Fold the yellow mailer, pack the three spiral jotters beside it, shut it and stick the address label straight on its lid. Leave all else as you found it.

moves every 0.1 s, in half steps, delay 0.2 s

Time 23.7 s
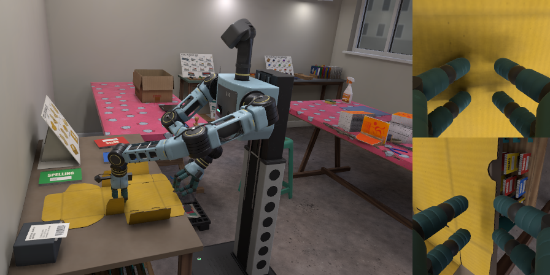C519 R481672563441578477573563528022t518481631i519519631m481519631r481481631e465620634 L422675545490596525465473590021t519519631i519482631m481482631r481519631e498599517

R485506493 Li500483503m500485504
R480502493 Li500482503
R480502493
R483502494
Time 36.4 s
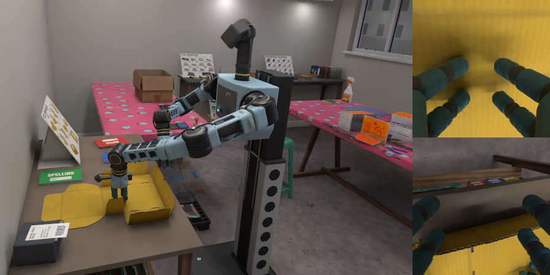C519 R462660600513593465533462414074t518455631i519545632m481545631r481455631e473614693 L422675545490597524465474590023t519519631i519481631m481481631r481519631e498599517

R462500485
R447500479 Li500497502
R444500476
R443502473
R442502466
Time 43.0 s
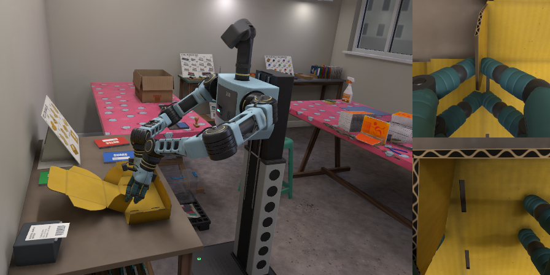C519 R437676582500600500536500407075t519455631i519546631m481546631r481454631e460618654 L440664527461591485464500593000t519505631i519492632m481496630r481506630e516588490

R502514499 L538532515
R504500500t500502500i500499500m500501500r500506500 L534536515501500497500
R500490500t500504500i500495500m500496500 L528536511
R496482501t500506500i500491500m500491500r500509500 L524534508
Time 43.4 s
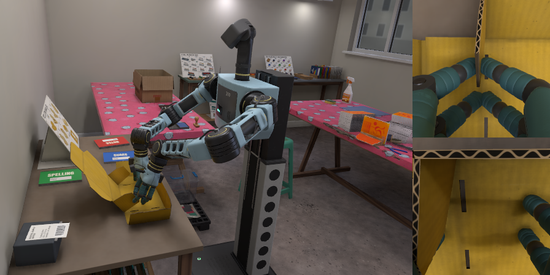C519 R437676582500600500536500407075t519455631i519546631m481546631r481454631e460618654 L446667530461591485464500593000t519505631i519492632m481496630r481506630e518590488

R495476504 L519528504
R496476506t500506500i500491500m500490500r500508500 Le495502504
R497478508t500508499i500490499m500490499r500509499
R497480508t500510499i500489499m500489499r500510499
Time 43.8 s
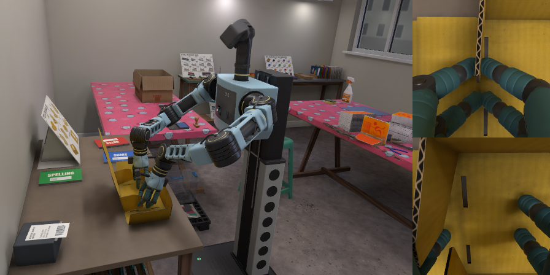C519 R436674582500600500536500407064t519459631i519540632m481540632r481462631e460618655 L450672531461591485464500593000t519505631i519491632m481496630r481506630e520592488

R498484507t500511499i500488498m500488498r500512498
R498488507t500500501i500500501m500499500r500499500
R498494507t500500501i500503501m500503501
R497498508t500501501i500502501m500502501r500497501
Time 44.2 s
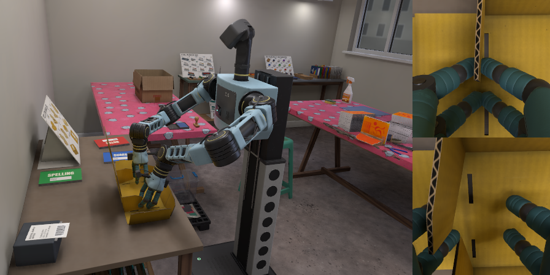C519 R435670583500600500536500407044t519468631i519529631m481529631r481472630e459617656 L450673532461591485464500593000t519505631i519491632m481496630r481506630e519592488

R497500508t500504500
R494500507t500501500i500497500m500497500
R493500505t500503499i500496499m500496499r500503500
R491500505t500506498i500489497m500490497r500509498
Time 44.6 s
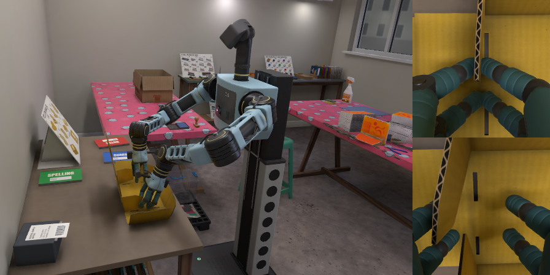C519 R434670585500600500536500407044t519469632i519530632m481529631r481470631e459617657 L450673532461591485464500593000t519505631i519491632m481496630r481506630e519592488

R491500505t500511497i500485496m500485496r500515497
R491498505t500511497i500484495m500484495r500516495
R491498505t500507498i500490497m500490497r500510497
R491498504t500502500i500496499m500497499r500504499 Lt499488494i501521488
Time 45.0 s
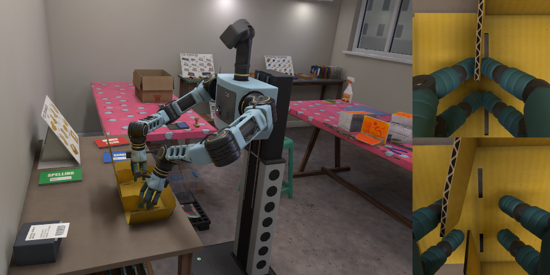C519 R433670585500600500536500407030t519474630i519521630m481521629r481477630e459616657 L450673532461591485464500593000t519505631i519491632m481496630r481506630e519592488

R493500503t500503500i500499501m500499501r500501501 Li501521488
R494500500t500502501i500501502m500501502r500499502 Li501521488
R495500498t500503501i500500502m500500502r500500502 Li501521489
R495498498t500503500i500499501m500499501r500501501 Li501521489
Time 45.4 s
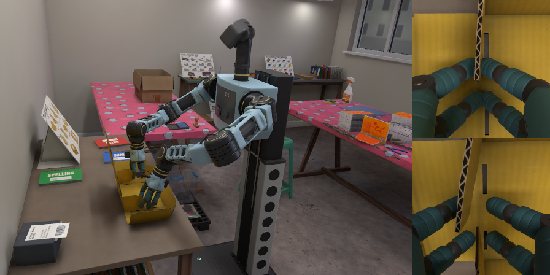C519 R431670586500600500536500407015t519480629i519512627m481512627r481486627e458616658 L450673532461591485464500593000t519505631i519492631m481496630r481506630e519592488

Rt500504500i500498500m500498500r500503500 Li501521489
Rt500504499i500497499m500497499r500504499 Li501521489
R500500500i500497499m500497499 Li501521489
Rt500503500i500497500m500497500 Li501521489
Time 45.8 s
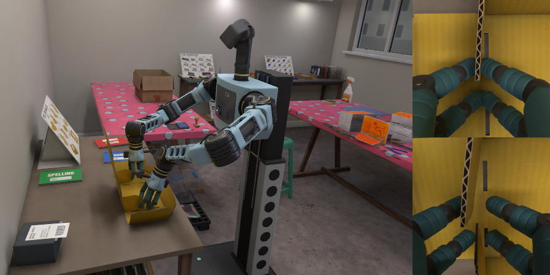C519 R430670586500600500536500407012t519483630i519512629m481512628r481487629e458616657 L450673532461591485464500593000t519505631i519492631m481496630r481506630e519592488

Ri500497500m500497500r500502500 Li501521489
Rt500503500r500503500 Li501521489
Rt500504499i500497499m500497499r500504499 Li501521489
Rt500504499i500496499m500496499r500504499 Li501521488
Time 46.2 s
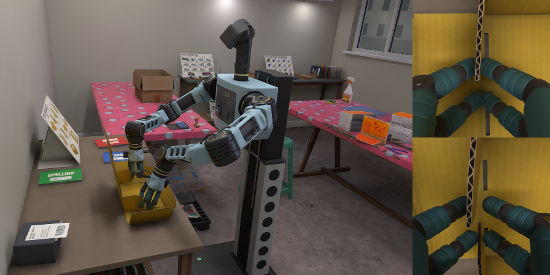C519 R430670586500600500536500407006t519486630i519509628m481509628r481489628e458616657 L450673532461591485464500593000t519505631i519492631m481496630r481506630e519592488

Rt500504499i500495499m500495499r500505499 Li501521488
Rt500504498i500494498m500493497r500507497 Lt500492496i501514493m500512494r500489494
R502500499m500493497r500508497 Lt500498499i500503499m500503499r500497499
Rt500506498i500494497m500491496r500509496 Lt500502500i500499500m500498500r500502500
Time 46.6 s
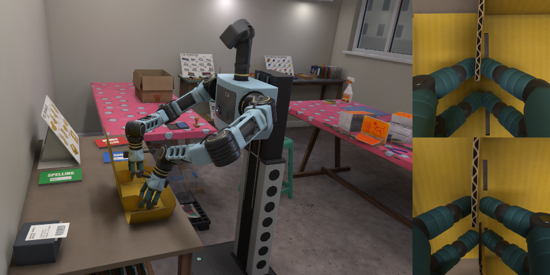C519 R430670586500600500536500407000t519489629i519505628m481507628r481491629e458616657 L450673532461591485464500593000t519505630i519491631m481495630r481507630e519592488

Ri500494497 Lt500504500i500497500m500496500r500503500
R502498499r500509496 Lt500505500i500496500m500495500r500504500
Ri500493497m500491496r500510496 Lr500502500
Rm500490496 Lt500503500i500499500m500497500r500502500
Rt500506498i500492497 Lt500502500m500498500
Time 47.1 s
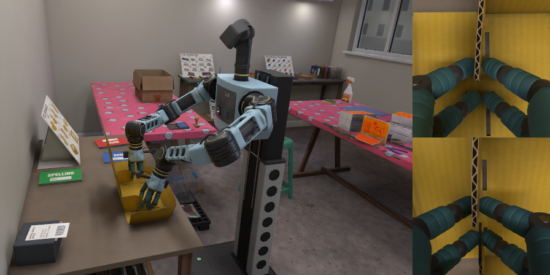C519 R430670586500600500536500407000t519490629i519505628m481506628r481492628e458616657 L451674532462591485464500593005t519509631i519488632m481491631r481510631e519592488

Ri500491496r500511495 Lt500504500i500498499m500495500r500504500
Rm500489495
Ri500491495
Rt500507497r500512494 Li500499500r500502500
R503502501i500490495m500488494 Lt500502500i500499500m500498500r500502500
